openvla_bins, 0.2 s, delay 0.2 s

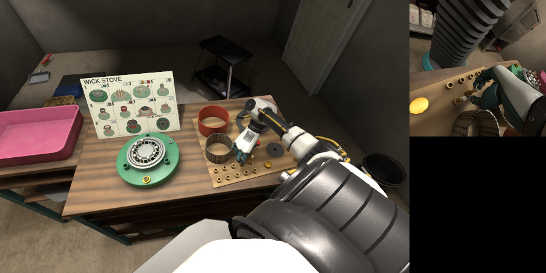R 173 93 824, -3 65 76, -65 57 -51, 22, tips 15 28 125, 24 65 126, 7 65 125, -10 41 66, -21 40 59. Base. Head -39 52. Camera 775, 0 -62 -79

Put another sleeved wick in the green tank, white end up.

128 128 128 128 128 128 5 128 131 128 128 124 128 128 124 128 128 128 128 128 128 128 128 128 128 128 128
